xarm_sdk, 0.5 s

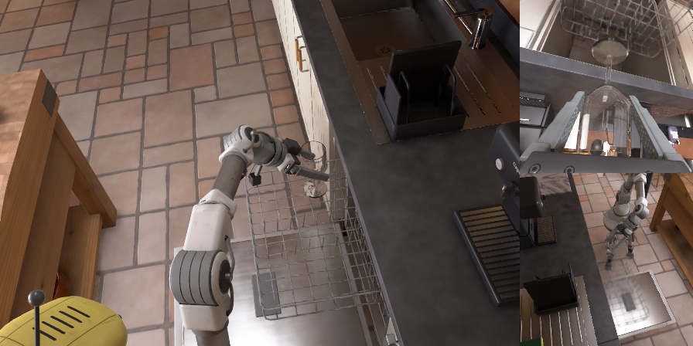R 598 192 476, 61 -36 -70, 50 86 0, 68. Camera -34 -260 1386, 45 47 -76, 61 -78 -12
arm.set_servo_cartesian([597.7, 191.7, 475.6, -180.0, 45.4, 149.7])
arm.set_gripper_position(719)

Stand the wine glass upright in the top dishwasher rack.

arm.set_servo_cartesian([565.4, 208.0, 356.1, -179.6, 45.1, 143.4])
arm.set_gripper_position(681)
